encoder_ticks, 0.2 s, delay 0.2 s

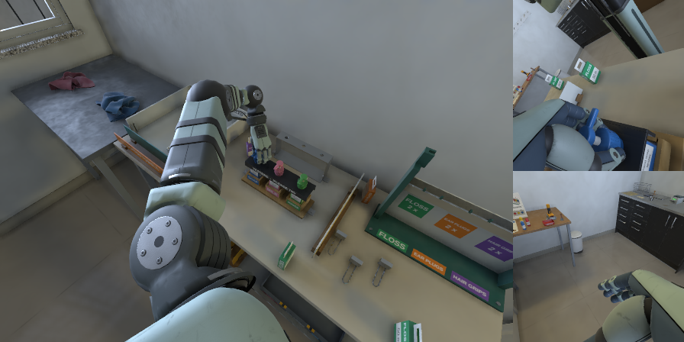R joints 167 8 18 93 83 -34 83, 468 -371 1325, 64 -26 -73, -57 -79 -21, 81, tips 13 -10 103, 18 89 104, 3 90 105, -11 90 102. L joints 110 58 -7 48 -50 -86 -107, 385 524 941, -1 -1 -100, 21 98 -1, 22, tips 20 -22 104, 18 -58 106, 3 -55 105, -10 -52 102. Torso joints 788. Base. Head 58 50. Camera 95 68 1517, 34 54 -77, 85 -53 0
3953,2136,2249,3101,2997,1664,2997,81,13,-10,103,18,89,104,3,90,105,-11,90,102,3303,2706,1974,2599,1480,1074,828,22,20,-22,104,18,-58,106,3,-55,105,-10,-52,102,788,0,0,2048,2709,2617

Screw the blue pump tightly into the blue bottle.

3952,2135,2248,3100,2996,1664,2996,81,13,-10,103,18,89,104,3,90,105,-11,90,102,3318,2707,1953,2613,1474,1100,852,25,20,-21,104,18,-59,106,2,-57,105,-10,-54,102,788,0,0,2048,2708,2617
